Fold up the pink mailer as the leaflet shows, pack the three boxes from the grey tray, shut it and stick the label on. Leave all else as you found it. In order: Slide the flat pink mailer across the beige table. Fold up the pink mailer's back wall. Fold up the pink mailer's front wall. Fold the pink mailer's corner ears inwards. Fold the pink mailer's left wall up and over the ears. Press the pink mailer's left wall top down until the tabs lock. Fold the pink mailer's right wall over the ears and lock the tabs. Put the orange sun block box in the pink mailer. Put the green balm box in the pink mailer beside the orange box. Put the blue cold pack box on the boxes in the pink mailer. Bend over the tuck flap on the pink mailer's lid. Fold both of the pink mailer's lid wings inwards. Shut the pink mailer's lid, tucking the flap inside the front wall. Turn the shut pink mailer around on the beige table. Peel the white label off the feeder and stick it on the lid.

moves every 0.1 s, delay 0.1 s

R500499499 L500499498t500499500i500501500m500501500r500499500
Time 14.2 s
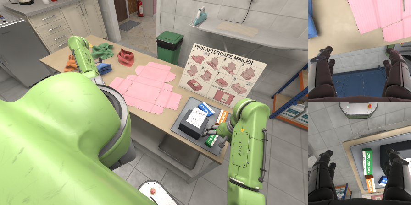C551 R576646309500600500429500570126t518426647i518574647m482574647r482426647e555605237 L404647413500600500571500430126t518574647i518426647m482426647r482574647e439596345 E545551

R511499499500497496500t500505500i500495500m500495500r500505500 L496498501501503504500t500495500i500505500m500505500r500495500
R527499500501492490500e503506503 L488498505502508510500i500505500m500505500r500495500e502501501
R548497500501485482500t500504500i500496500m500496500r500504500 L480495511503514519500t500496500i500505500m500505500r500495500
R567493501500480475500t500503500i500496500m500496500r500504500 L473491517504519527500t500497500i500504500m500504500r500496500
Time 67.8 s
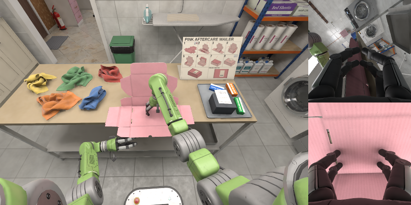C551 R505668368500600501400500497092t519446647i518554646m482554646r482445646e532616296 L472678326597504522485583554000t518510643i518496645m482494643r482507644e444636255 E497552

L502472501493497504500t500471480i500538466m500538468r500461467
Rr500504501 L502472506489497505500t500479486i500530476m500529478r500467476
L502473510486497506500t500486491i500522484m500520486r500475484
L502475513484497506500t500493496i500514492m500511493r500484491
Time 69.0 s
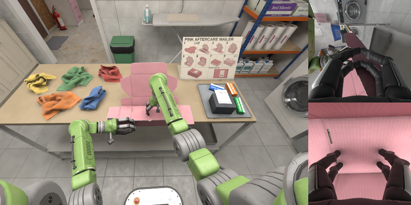C551 R505667368499600501400499498092t518446647i518555647m482554647r482446647e532616296 L473657338590537523464593492000t518507642i518497643m482498640r482507643e447625252 E497552

L497497516483494505500t500483489i500526481m500521485r500473481
Ri500501500m500501499 L498501516483494505500t500489494i500518489m500514493r500480489
L498504517484494506500t500496497i500509495m500506498r500489495
R500513496 L498506516484494506500t500503501i500500501m500498503r500498501
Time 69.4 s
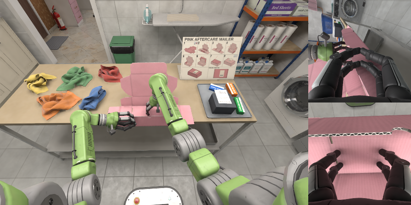C551 R505667368499600502400499498093t519446647i518555647m482554647r482446647e532616296 L472657344585548520460585467000t518507642i518497643m482497640r482506642e445622259 E497552

L498506514486494505500t500505502i500496503m500495504r500502502
Ri500500501 L498504509491496503500
Rr500504501 L499502503497499502500t500499500i500501500m500501500r500500501
L499502501t500483493i500522487m500520488r500482489
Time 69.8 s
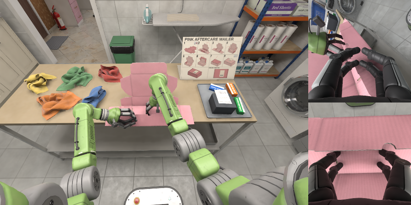C551 R505667368500600502400500498093t519446647i518555646m482554646r482446646e532617296 L472658348581556517458576451002t518511644i518494646m482492644r482506644e444620264 E497552

Lt500471484i500537471m500535472r500468474
Ri500500501 Lt500472481i500537467m500536468r500465469
Lt500479486i500531476m500528478r500473479
Ri500500501 Lt500486491i500523484m500521487r500480488
Ri500499501 L500501501t500493496i500514492m500513494r500488495
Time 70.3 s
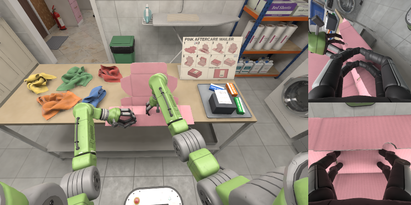C551 R505667368499600501400500498093t519446647i518555647m482554646r482446646e532616296 L472658348581556517458576451000t518506642i518496644m482495641r482504641e444620264 E497552

Lt500500499i500505498m500504500r500497500
Lt500505502i500497502m500497503r500504503
Rt499500500
Lt500503501i500497501
Lt500492496i500512493m500512493r500492496
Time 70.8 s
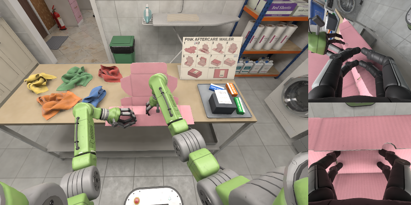C551 R505667368499600501400499498093t518446647i518555647m482554646r482446646e532616296 L472658348581556517457576452001t518511644i518494645m482491645r482505643e444620264 E497552

Lt500478488i500530479m500529480r500476483
Rt500501500 Lt500471481i500538467m500538467r500466470
Lt500478487i500530478m500530478r500473480
Lt500486491i500522485m500522486r500481488
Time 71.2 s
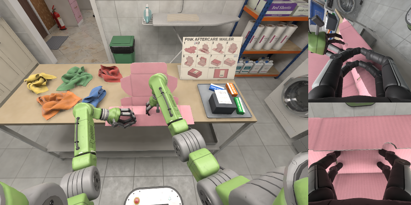C551 R505667368499600501400500498093t518446647i518555647m482554646r482446646e532616296 L472658348581556517457576451000t518506642i518497643m482494642r482503640e444620264 E497552

Lt500493495i500513492m500514493r500489495
Rt501500500i500498501 Lt500500499i500504499m500505499r500498501
Rr500505502 Lt500505502i500496502m500498502r500505504
Li500496503
Rr500505502 Li500497502
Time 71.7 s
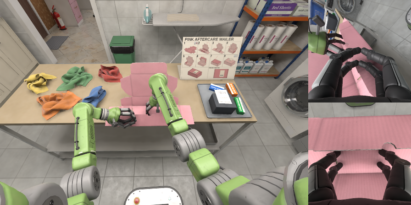C551 R505667368500600501400500498092t519446647i518554647m482554646r482446647e532616296 L472658348581556517458577452000t518511643i518495644m482491644r482504642e444620264 E497552

Lt500491497i500512494m500512494r500493497
Lt500477488i500530478m500529480r500477483
Lt500470480i500539465m500539466r500466469
Lt500475483i500534472m500534472r500470475
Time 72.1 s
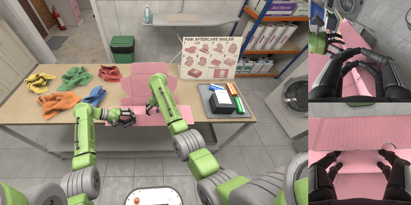C551 R505667368500600502400500498092t519446647i518554646m482554646r482445647e532616296 L472658348581556517457576452000t518507642i518497643m482493642r482503640e444620264 E497552

Lt500482489i500526481m500527482r500478485
Lt500489493i500518488m500519489r500486492
Rr500506501 Lt500496497i500509495m500511495r500494498
Lt500503501i500500501m500502501r500502503
Lt500505502i500496503m500498503r500506505
Li500496502
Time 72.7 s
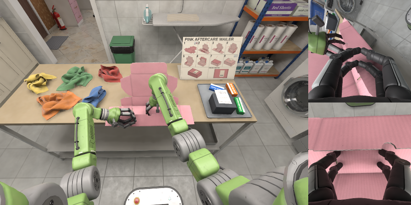C551 R505667368500600502400500498092t519446647i518554646m482554646r482446647e532616296 L471658348581556517457577452000t518510643i518495645m482491644r482504642e444620264 E497552

Rr500506501 Lt500499500i500501500m500503499r500503502
Lt500483493i500522487m500522486r500485490
Lt500471484i500537471m500536471r500470476
Lt500471480i500538466m500538466r500467470
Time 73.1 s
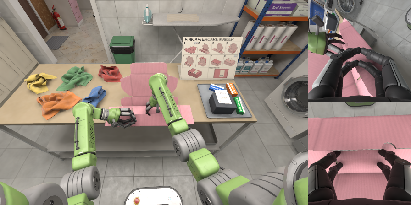C551 R505667368500600502400500498092t519446647i518554646m482554646r482446647e532616296 L471658348581556517457576452000t518507643i518497644m482493643r482503641e444620264 E497552

Lt500479486i500531475m500531477r500474480
Lt500486491i500524484m500523485r500482489
Lt500493495i500515491m500515492r500490495
Lt500499499i500506497m500507498r500498501
Lt500505502i500496502m500498503r500506505
Ri500498501r500507501 Lm500499502
Lt500503501r500505503
